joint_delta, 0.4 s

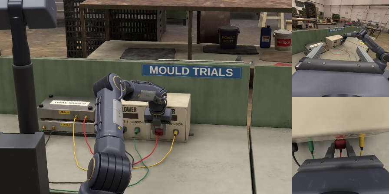R joints -16 65 -63 60 50 50 149, 693 -332 59, 39 -4 -92, -11 -99 0, 35. L joints -27 -29 -53 104 46 80 89, 322 317 422, 55 -83 -7, -83 -56 4, 110. Torso joints 477. Base. Camera -1228 -388 921, 94 5 -34, 5 -100 -1

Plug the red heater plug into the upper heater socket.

R509508503480505494506465 L499501499499501500500500
